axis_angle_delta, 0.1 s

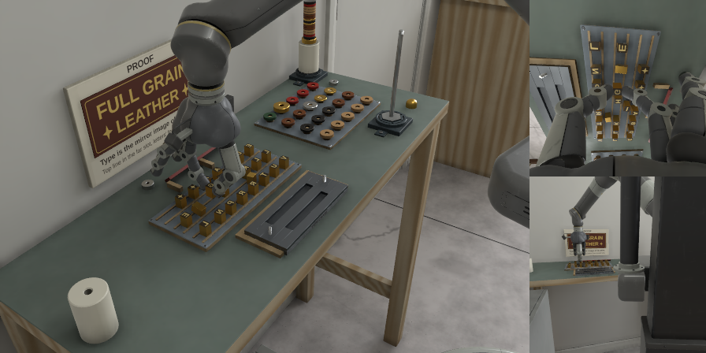R 521 463 66, 6 2 -100, 96 27 6, 11, tips 0 -19 176, 30 106 170, 0 15 178, -30 107 171. Base. Camera -170 885 631, 64 -51 -57, -64 -77 -3

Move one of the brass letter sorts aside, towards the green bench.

position: -3.2 1.2 0.7; rotation: 0.07 -1.00 0.03 1.2; gripper: 0.0; thumb: 0.0 0.9 -0.3; index: 0.0 -0.8 0.5; middle: 0.0 -1.3 -0.6; ring: 0.0 -0.3 0.2
